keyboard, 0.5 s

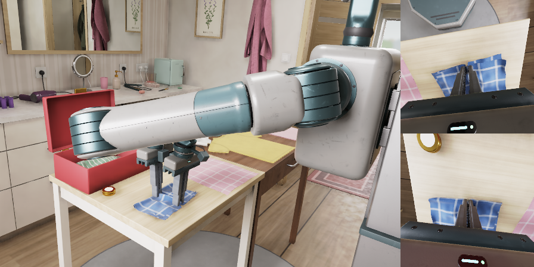R -114 520 962, 6 100 -4, 59 0 81, 3. L -38 518 913, -6 100 5, -60 0 -80, 10. Base. Camera 534, 2 30 95, 100 -7 0

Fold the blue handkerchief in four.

R> r28 x3 L> r28 s1 x5
